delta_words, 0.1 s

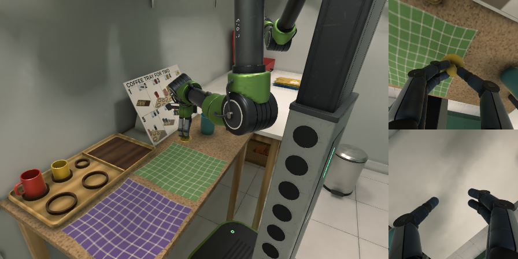R 361 342 1563, 0 96 29, 88 -13 45, 56, tips 0 -37 145, 12 36 147, -12 36 147. L -10 500 889, 1 100 0, 26 -1 97, 10, tips 0 14 145, 12 -14 147, -12 -13 146. Base. Camera 592, 2 47 88, 100 -5 0

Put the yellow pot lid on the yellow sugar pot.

R right 0 open 1t500499500i500500500m500500500 L left 63 up 7 near 30 ccw 7 close 10t500492497i500507497m500506498 B500500500
